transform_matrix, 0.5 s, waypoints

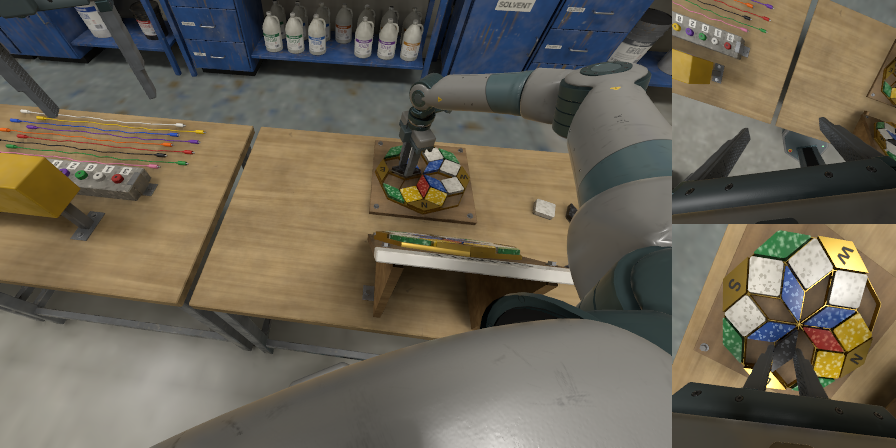R 660 -459 56, 0 1 -100, -100 9 0, 36. L 621 174 469, 0 0 -100, 0 -100 0, 128. Base. Head -20 57. Camera 123 -25 735, 51 -19 -84, -34 -94 0
right matrix: -0.087 -0.996 0.002 0.660 -0.996 0.087 0.005 -0.459 -0.005 -0.002 -1.000 0.056; gripper: 0.036
left matrix: 1.000 0.000 -0.003 0.621 0.000 -1.000 0.001 0.174 -0.003 -0.001 -1.000 0.469; gripper: 0.128
base: 0.000 0.000 0.000
head: -0.349 0.994

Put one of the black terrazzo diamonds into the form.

right matrix: -0.089 -0.996 0.001 0.660 -0.996 0.089 0.006 -0.459 -0.007 -0.001 -1.000 0.042; gripper: 0.051
left matrix: 1.000 0.000 -0.001 0.621 0.000 -1.000 0.002 0.174 -0.001 -0.002 -1.000 0.470
head: -0.348 0.993
